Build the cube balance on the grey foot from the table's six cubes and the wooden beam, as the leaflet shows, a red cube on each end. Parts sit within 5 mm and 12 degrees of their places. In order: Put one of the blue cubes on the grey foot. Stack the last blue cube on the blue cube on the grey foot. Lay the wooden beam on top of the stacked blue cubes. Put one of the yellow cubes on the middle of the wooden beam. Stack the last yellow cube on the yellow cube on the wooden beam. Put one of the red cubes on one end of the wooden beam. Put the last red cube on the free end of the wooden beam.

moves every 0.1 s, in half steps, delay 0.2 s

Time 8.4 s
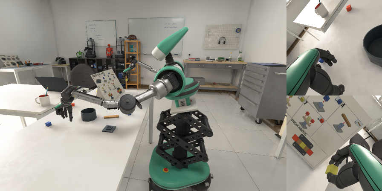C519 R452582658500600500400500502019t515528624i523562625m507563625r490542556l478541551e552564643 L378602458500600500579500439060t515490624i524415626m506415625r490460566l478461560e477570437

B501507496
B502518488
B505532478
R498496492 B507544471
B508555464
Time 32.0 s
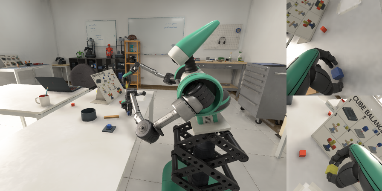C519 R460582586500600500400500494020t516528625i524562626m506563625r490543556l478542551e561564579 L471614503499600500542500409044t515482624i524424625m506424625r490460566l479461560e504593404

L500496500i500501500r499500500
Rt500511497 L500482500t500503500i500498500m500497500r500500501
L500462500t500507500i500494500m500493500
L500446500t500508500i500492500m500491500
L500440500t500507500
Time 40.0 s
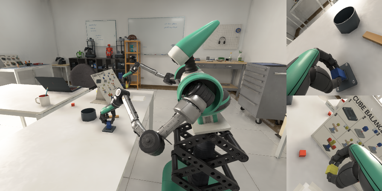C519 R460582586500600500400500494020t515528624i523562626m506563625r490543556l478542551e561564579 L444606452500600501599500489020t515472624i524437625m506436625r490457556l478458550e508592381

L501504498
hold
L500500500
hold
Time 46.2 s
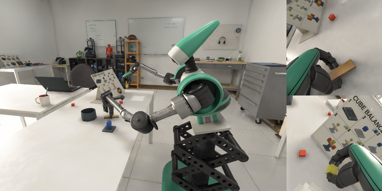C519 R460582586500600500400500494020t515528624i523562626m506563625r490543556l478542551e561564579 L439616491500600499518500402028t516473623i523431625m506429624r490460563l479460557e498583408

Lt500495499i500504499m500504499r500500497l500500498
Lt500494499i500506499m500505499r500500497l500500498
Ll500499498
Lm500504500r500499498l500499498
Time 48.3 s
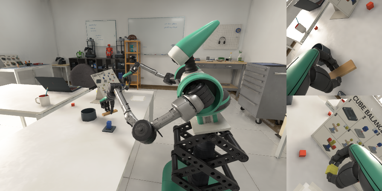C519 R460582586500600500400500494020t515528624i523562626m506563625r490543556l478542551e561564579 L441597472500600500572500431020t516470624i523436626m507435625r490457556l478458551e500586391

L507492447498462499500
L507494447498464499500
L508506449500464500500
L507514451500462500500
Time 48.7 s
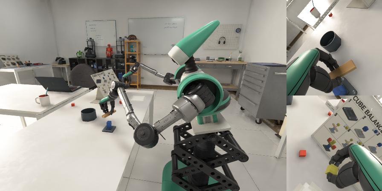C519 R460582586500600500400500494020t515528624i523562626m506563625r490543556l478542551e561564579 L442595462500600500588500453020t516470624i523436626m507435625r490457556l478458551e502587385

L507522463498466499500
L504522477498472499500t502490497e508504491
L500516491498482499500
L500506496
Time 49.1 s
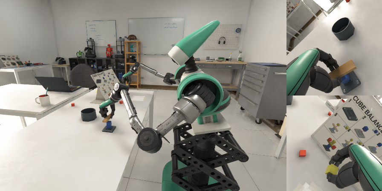C519 R460582586500600500400500494020t515528624i523562626m506563625r490543556l478542551e561564579 L444597452500600500597500477020t516470624i523436626m507435625r490457556l478458551e506589381

hold
hold
hold
L500502500503504506500
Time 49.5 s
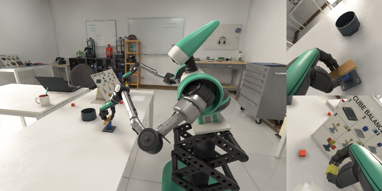C519 R460582586500600500400500494020t515528624i523562626m506563625r490543556l478542551e561564579 L444599450500600500599500485020t517470623i523435626m507435625r490457556l478458551e506589380

L500506500507508516500
L501508498507508516500
L500508500
L500508500503502504500
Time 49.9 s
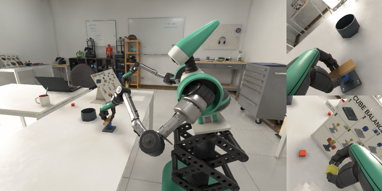C519 R460582586500600500400500494020t515528624i523562626m506563625r490543556l478542551e561564579 L444600451494600502598507482020t517470623i523435626m507435625r490457556l478458551e508590378

L500506500
L500504500
L500504500
hold
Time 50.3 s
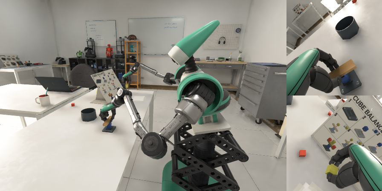C519 R460582586500600500400500494020t515528624i523562626m506563625r490543556l478542551e561564579 L443602451491600504598510480020t517470623i523435626m507435625r490457556l478458551e510592376

L501506498
L500500500t500491498
L500498500
hold
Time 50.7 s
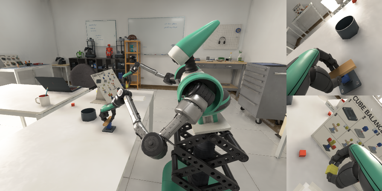C519 R460582586500600500400500494020t515528624i523562626m506563625r490543556l478542551e561564579 L443602451491600504598510480020t517470623i523435626m507435625r490457556l478458551e510592376

hold
hold
hold
R498502471500502500500 Lt500494499i500504499m500502499
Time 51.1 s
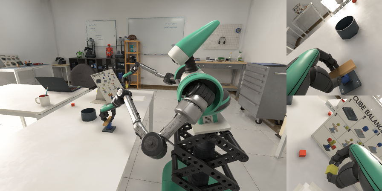C519 R460582586500600500400500494020t515528624i523562626m506563625r490543556l478542551e561564579 L443602451491600504598509480020t516470624i523435626m507435625r490457556l478458551e510592376

R494504441500504500500 Lt500499500i500501500m500501500
R490506412500506500500 Lt500501500i500499500m500499500
R488508399500506500500 Lt500501500i500498500m500498500
R487510392500506500500 Lt500502500i500498500m500498500
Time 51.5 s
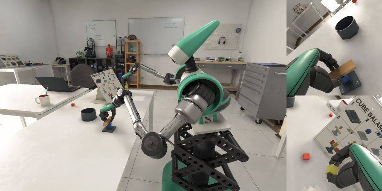C519 R459583579500600500400500496020t515528624i523562626m506563625r490543556l478542551e561565579 L443602451491600504598509480021t516471624i524435626m507435625r490457556l478458551e510592376

R487510392500506500500 Lt500502500i500497500m500497500
R488508390500506500500 Lt500508500i500492500m500493500r500502502l500501502
R488508390500506500500 L503498499t499513500i500488499m500488500r500501504l500501503
R488508390500506500500 L503486499t499516500i500485499m500486500r500503504l501502506
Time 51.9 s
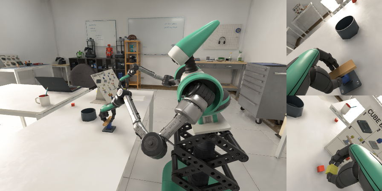C519 R456585557500600500400500500020t515528624i523562626m506563625r490543556l478542551e557569576 L443602451491600504598509480027t516473624i523432626m507431625r490457556l478458551e510592376

R487508392500506500500 L500474496500498500500i500490500r500501506l500501504
R487510392500506500500 L498458483500494500500i500495500r500500504l500500503
R488510390500506500500 L496450461499488497500r500500504l500500502
R488508390500506500500e443510454 L499446433499482497500
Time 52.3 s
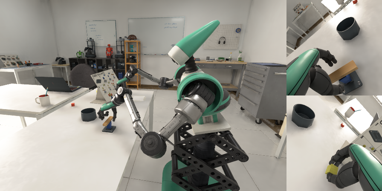C519 R453586534500600500400500505020t515528624i523562626m506563625r490543556l478542551e548573570 L444599450491600504598509481058t515490624i524416625m507417625r490460562l478460556e509591376

R487508389500506500500e443506450 L501448413500478496500r500500502
R488508390500506500500 L503452401500474496500l501500501
R488508390500506500500 L505456397498474495500r500500501
R488510390500506500500 L510462396497474496500l500501501
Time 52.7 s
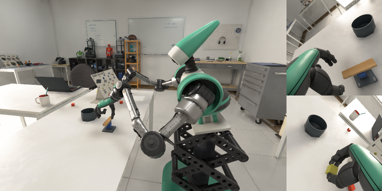C519 R451588512500600500400500509020t515528624i523562626m506563625r490543556l478542551e537576561 L443588436493600503600507494060t515491624i524416625m507416625r490460565l478460558e508588372

R488508390500506500500 L514466393497474496500l500501501
R488508390500506500500 L519470393498474495500e530474443
R487508392500506500500 L523474394498474495500e537452427
R488510390499506502500e459488422 L527474396498474495500e548428410
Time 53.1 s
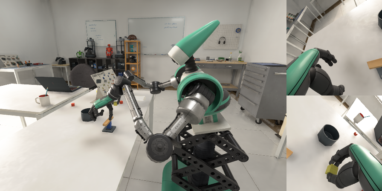C519 R448590490500600500401500514020t515528624i523562626m506563625r490543556l478542551e526577547 L446580415495600502599505513060t515491624i524416625m507416625r490460566l478461559e512584362

R488508390499506502500e460472429 L533474397498472495500e559412407
R488506390499506502500e462468424 L540470401498474495500e570404416
R490508396500506500500e471476417 L546470409498474495500e580402428
R492506413500506500500 L545468436500478496500
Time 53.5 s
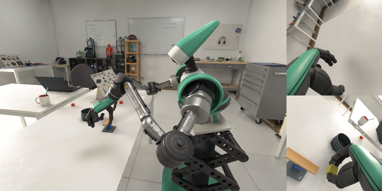C519 R445592467500600500402500518020t515528624i523562626m506563625r490543556l478542551e517574532 L451575393498600500595502531060t515491624i524416625m507416625r490460566l478461560e522571345

R494504437 L540470465499482497500
R495502468499502502500 L526480487
hold
hold
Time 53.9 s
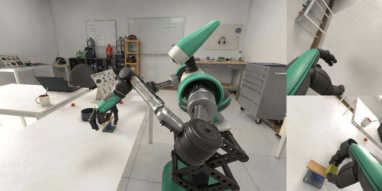C519 R444593451501600500402500521020t515528624i523562626m506563625r490543556l478542551e512570516 L460569382499600500590500544060t515491624i524416625m507416625r490460566l478461560e534555334

hold
hold
R504502497500498500500
R505506496500496500500
R504510497
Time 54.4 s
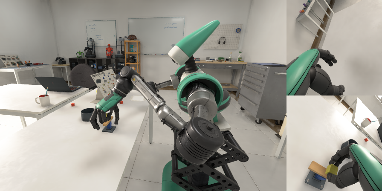C519 R444593451500600500402500521020t515528624i523562626m506563625r490543556l478542551e512570515 L460569382500600500590500545060t515491624i524416625m507416625r490460566l478461560e535554334

R500510500
R500510500
R500508500
R502508501
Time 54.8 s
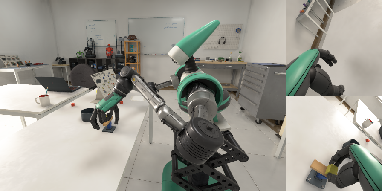C519 R444595450500600500402500519020t515528624i523562626m506563625r490543556l478542551e512571516 L460569382500600500590500545060t515491624i524416625m507416625r490460566l478461560e535554334

R502508501
R500508500
R500506500
R500504500
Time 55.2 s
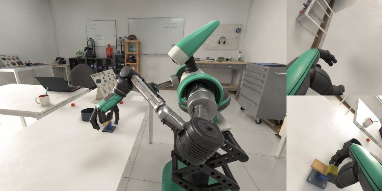C519 R444597450500600500402500520020t515528624i523562626m506563625r490543556l478542551e513572516 L460569382500600500590500545060t515491624i524416625m507416625r490460566l478461560e535554334

R502504501
R500506500
R500500500
hold
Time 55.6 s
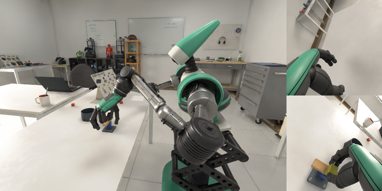C519 R444598450500600500402500520019t515528624i523562626m506563625r490543556l478542551e513572516 L460569382500600500590500545060t515491624i524416625m507416625r490460566l478461560e535554334

hold
hold
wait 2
Rt500507498i500495498m500497499
Rt500501500i500499500m500499500
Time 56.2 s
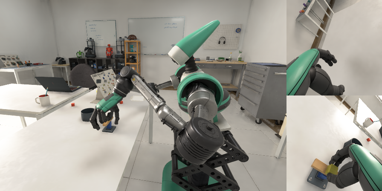C519 R444598450500600500402500520019t515528624i523562626m506563625r490543556l478542551e513572516 L460569382500600500590500545060t515491624i524416625m507416625r490460566l478461560e535554334

Rt500499500i500501500m500501500
Rt500499500i499502500m500502500
Rt500499500i500502500m500503500
Rt500498500i500503500m500503500
Rt500494500i500509500m500507500r500498502l500499502
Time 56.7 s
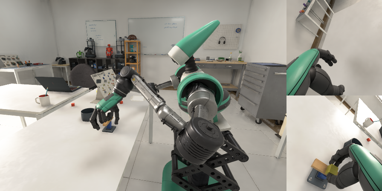C519 R444598450500600500402500520023t515526625i524563626m506564625r490543556l478542551e513572516 L460569382500600500590500545060t515491624i524416625m507416625r490460566l478461560e535554334

Rt500489500i500514500m500512500r500499503l500499503
Rt500485500i500516500m500516500r500498507l501498505
Rt500489500i500512500m500512500l500499503
Rr500499503l500500503
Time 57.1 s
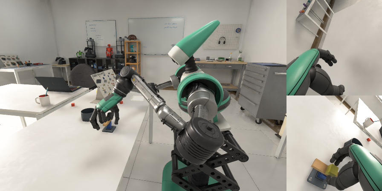C519 R444598450500600500402500520037t515520625i523573626m506572625r490541557l478541553e513572516 L460569382500600500590500545060t515491624i524416625m507416625r490460566l478461560e535554334

Rr500500502l500500502
Rr500500502
Rr500500502l501500501
R500494500r500500502l501500501
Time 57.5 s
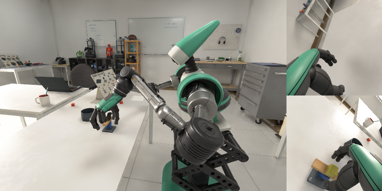C519 R444598450500600500402500520060t515509625i523584626m506584625r490540564l478540558e513572516 L460569382500600500590500545060t515491624i524416625m507416625r490460566l478461560e535554334

R500482500
R503468506500498500500l500499501
R509452521500494500500
R514440540500488500500l500499501e497478546
R523434561500480500500e500458582
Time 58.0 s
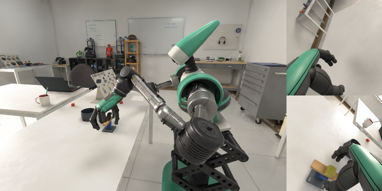C519 R444595450500600500402500519060t515509625i523584626m506584625r490540566l479540559e512571516 L460569382500600500590500545060t515491624i524416625m507416625r490460566l478461560e535554334

R531434579500476500500e508450603
R538438588500476500500e522464604
R541444590501474498500e530484593
R543450591499474497500e538494588
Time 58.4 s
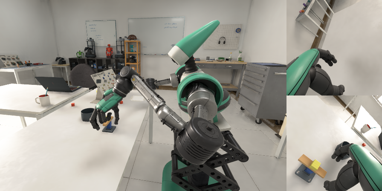C519 R448582462499600500400499507060t515509625i523584626m506584625r490540566l479539560e513564530 L460569382500600500590500545060t515491624i524416625m507416625r490460566l478461560e535554334

R545454592499474497500e544496585
R546458594501476498500e551496581
R548460594501474498500e557496578
R550464595501474498500
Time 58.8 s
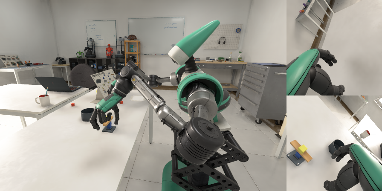C519 R457572480499600500401499490060t515509625i523584626m506584625r490540566l479539560e521562549 L460569382500600500590500545060t515491624i524416625m507416625r490460566l478461560e535554334

R552466596501474498500
R552470596499476497500
R555470595499476497500
R555472595501474498500
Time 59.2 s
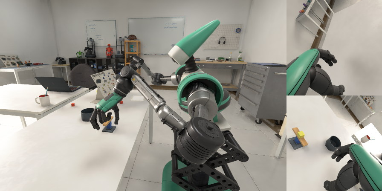C519 R467565499499600500404499472060t515509625i523584626m506584625r490540566l479539560e533562564 L460569382500600500590500545060t515491624i524416625m507416625r490460566l478461560e535554334

R555474595501474498500
R557474594499474497500
R557474594499474497500
R557476594500474500500
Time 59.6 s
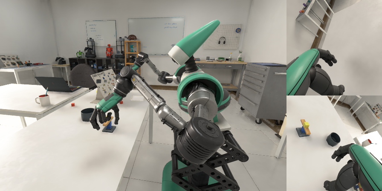C519 R478559518499600500410500456060t515509625i523584626m506584625r490540566l479539560e549560575 L460569382500600500590500545060t515491624i524416625m507416625r490460566l478461560e535554334

R557476594500476500500
R560476593501476498500e593460522
R562476594499474497500
R563476593499474497500
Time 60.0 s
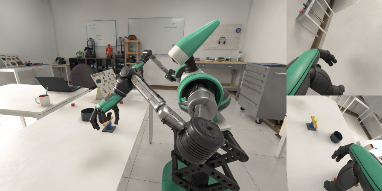C519 R489554537499600500419499441060t515509625i523584626m506584625r490540566l479539560e568556582 L460569382500600500590500545060t515491624i524416625m507416625r490460566l478461560e535554334

R562474590501474498500e603406496
R563472588501474498500e593400486
R567468586500476500500e567430483
R568464584498476499500e542466487
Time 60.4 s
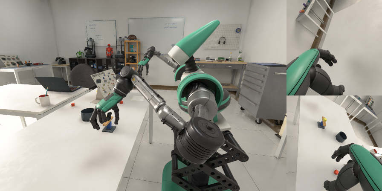C519 R502549555500600500431500428060t515509625i523584626m506584625r490540566l479539560e588542584 L460569382500600500590500545060t515491624i524416625m507416625r490460566l478461560e535554334

R564466575500476500500e517486494
R552470559501480498500e503498499
R537476537501486498500e495504502
R518488517
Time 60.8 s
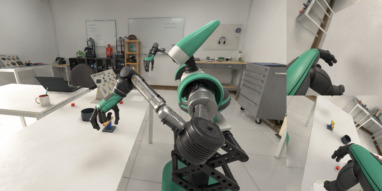C519 R515542572499600500444499417060t515509625i523584626m506584625r490540566l479539560e598532581 L460569382500600500590500545060t515491624i524416625m507416625r490460566l478461560e535554334

hold
R500500500
hold
hold
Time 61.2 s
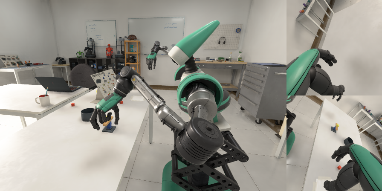C519 R519539577499600500449500414060t515509625i523584626m506584625r490540566l479539560e598532581 L460569382500600500590500545060t515491624i524416625m507416625r490460566l478461560e535554334

B499498501
R500500500500498500500 B498496503
B497493505
B496491507
B494489508
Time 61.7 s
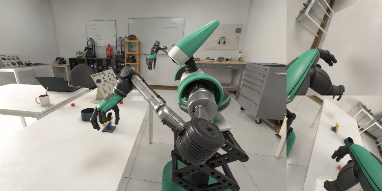C519 R519539577500600500450500414060t515509625i523584626m506584625r490540566l479539560e598532581 L461569382500600500589500545060t515491624i524416625m507416625r490460566l478461560e536554334

B493487510
B492484512
B491481514
B489478515
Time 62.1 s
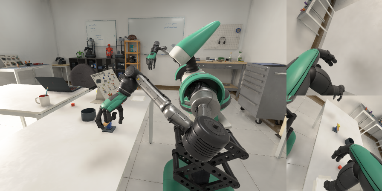C519 R520540579500600500452500412060t515509625i523584626m506584625r490540566l479539560e598533585 L465569383500600500588500547060t515491624i524416625m507416625r490460566l478461560e541554337

B488476517
B487474519
B486472520
B485470522
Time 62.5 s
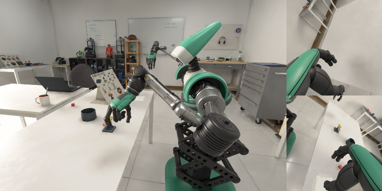C519 R520540584500600500456500410060t515509625i523584626m506584625r490540566l479539560e598533593 L474569385500600500586500551060t515491624i524416625m507416625r490460566l478461560e552554342

B485468524
B484466525
B482463526
B481461528
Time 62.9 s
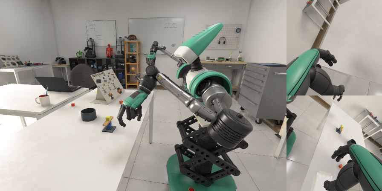C519 R520539590500600500462500408060t515509625i523584626m506584625r490540566l479539560e597533604 L487569389500600500583500556060t515491624i524416625m507416625r490460566l478461560e567554351

B481459529
B480458530
B479456532
B479455533
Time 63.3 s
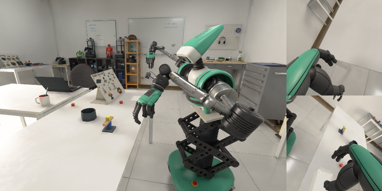C519 R520539598500600500469500405060t515509625i523584626m506584625r490540566l479539560e595533618 L502569395500600500578500562060t515491624i524416625m507416625r490460566l478461560e584554363

B478453534
B477452535
B476450536
B476449537
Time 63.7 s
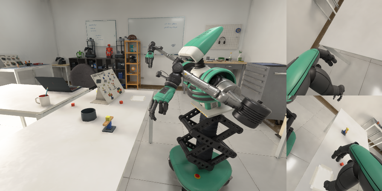C519 R518539607500600500478500403060t515509625i523584626m506584625r490540566l479539560e591533634 L519569403500600500572500569060t515491624i524416625m507416625r490460566l478461560e604554379

B475447538
B475446539
B475446539
B475445540
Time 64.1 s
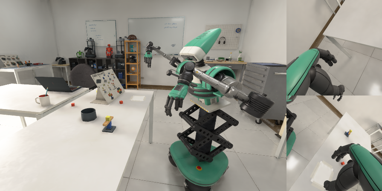C519 R515539617500600500488500401060t515509625i523584626m506584625r490540566l479539560e585533651 L538569414500600500565500576060t515491624i524416625m507416625r490460566l478461560e625554400

B474444540
B473443541
B473443541
B473442541
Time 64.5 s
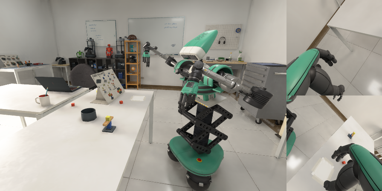C519 R511539627500600500499500400060t515509625i523584626m506584625r490540566l479539560e577533670 L556569429500600500556500583060t515491624i524416625m507416625r490460566l478461560e644554424

B473442541
B473442542
B473442542
B473442542
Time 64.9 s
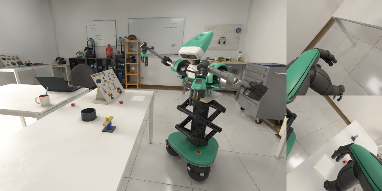C519 R506539638500600500511500401060t515509625i523584626m506584625r490540566l479539560e566533688 L573569446500600500546500589060t515491624i524416625m507416625r490460566l478461560e662554452

B473442542
B473442542
B473442541
B474443541
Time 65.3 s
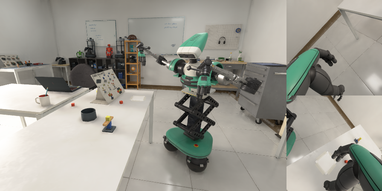C519 R499539648500600500523500403060t515509625i523584626m506584625r490540566l479539560e553533704 L589569465500600500535500594060t515491624i524416625m507416625r490460566l478461560e676554481

B474444541
B474444540
B474445539
B475446539
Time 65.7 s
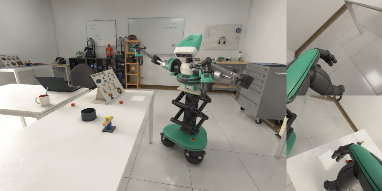C519 R491540657500600500534500406060t515509625i523584626m506584625r490540566l479539560e538533719 L602569486500600500524500597060t515491624i524416625m507416625r490460566l478461560e687554512

B475447538
B476448537
B476449536
B477451536
